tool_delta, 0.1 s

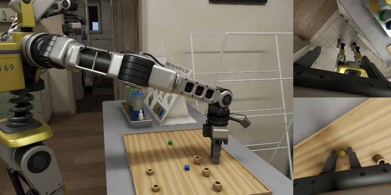R 230 393 712, 0 100 0, -10 0 -100, 30. L -379 53 1236, 0 100 0, 71 0 -70, 110. Base. Camera 414, 0 25 97, 100 0 0

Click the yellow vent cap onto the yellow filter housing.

R500500500500500500470 L500500500
